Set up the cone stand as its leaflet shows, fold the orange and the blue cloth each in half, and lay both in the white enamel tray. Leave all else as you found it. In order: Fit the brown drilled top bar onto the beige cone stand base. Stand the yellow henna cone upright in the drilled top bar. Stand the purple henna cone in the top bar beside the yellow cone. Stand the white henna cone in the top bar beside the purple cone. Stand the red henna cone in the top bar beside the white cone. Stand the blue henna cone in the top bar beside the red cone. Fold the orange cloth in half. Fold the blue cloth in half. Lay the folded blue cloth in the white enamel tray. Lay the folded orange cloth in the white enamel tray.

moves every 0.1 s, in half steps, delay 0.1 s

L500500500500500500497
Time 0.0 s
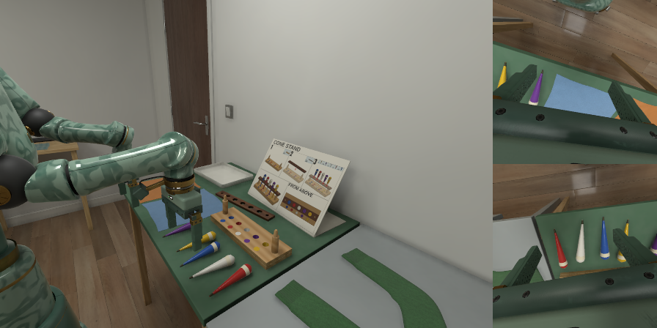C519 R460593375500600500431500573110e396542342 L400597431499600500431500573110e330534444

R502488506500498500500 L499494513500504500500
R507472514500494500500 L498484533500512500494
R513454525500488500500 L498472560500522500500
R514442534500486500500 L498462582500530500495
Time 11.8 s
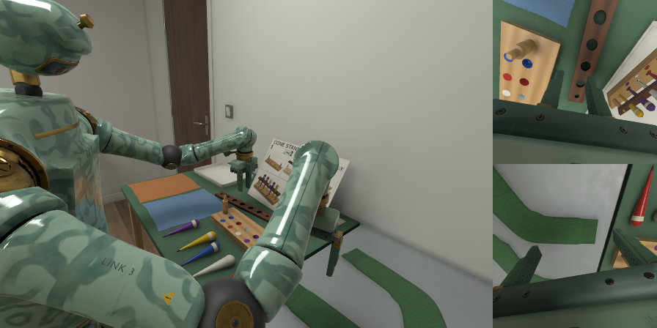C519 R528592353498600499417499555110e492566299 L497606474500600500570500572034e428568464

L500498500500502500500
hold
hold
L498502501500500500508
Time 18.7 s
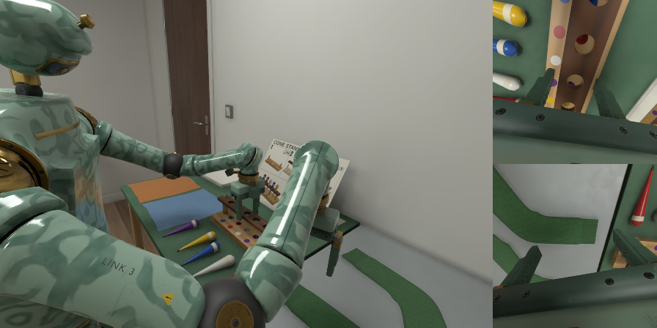C519 R528592353498600499416499555110e492566299 L500611431499600500580501560060e433573452

L499496498
L499476498
L497454499500498500500
L492438498500490500500
L483436497499482503497e507444539
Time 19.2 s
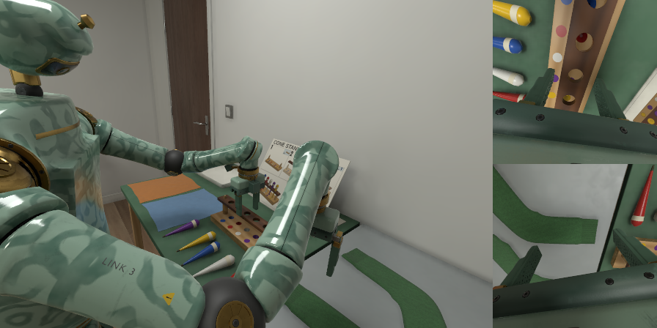C519 R528592353498600499416499555110e492566299 L500605431499600500579500562060e434570453

L475460495501472504500
L471486493501466504500
L468502493499464506500
L468502493499464506496
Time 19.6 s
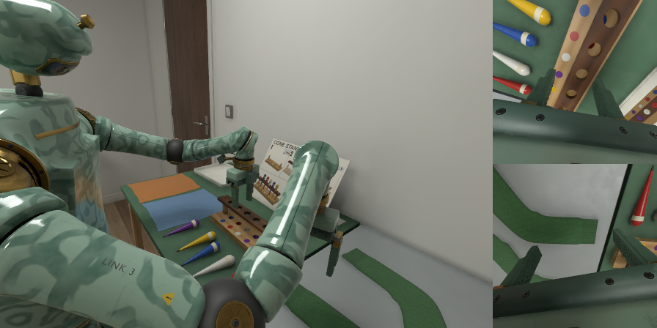C519 R528592353498600499416499555110e492566299 L495598430497600500564501577057e434562460

L469502494499464506500
L468504493501464504500
L468506493502464506500
L470506492501464504497
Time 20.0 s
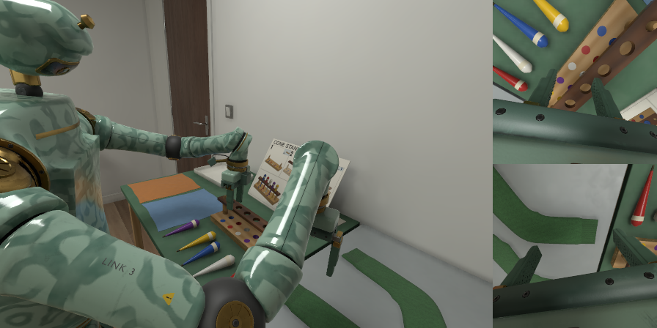C519 R528592353498600499417499555110e492566299 L488599429494600500541503591053e432559465

L470508492499464506500
L468512493499464506500e486502512
L470514492501464504500e485506510
L471518493501464504500e486506512
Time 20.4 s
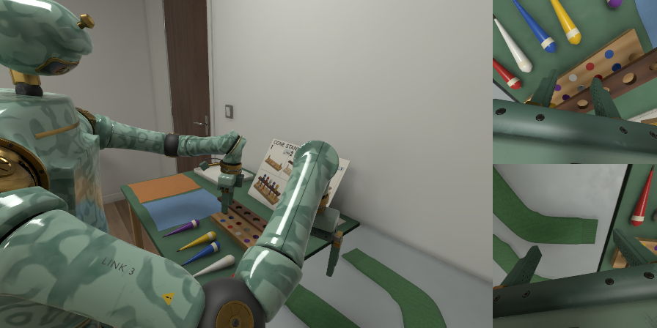C519 R528592353498600499416499555110e492566299 L482602427490600498515504599050e429558468

L470522492501464504500e485508513
L468526493501464504500
L470526492501464504500
L470528492499464506500
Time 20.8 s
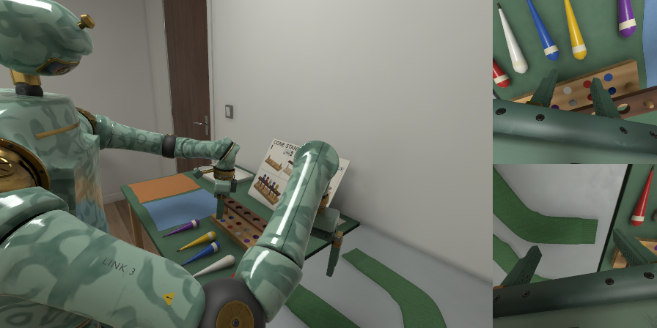C519 R528592353498600499416499555110e492566299 L476607425488599496488503599050e426560471

L471528493499464506500
L471526493501464504500
L470526492501464504500
L470526492501466504500
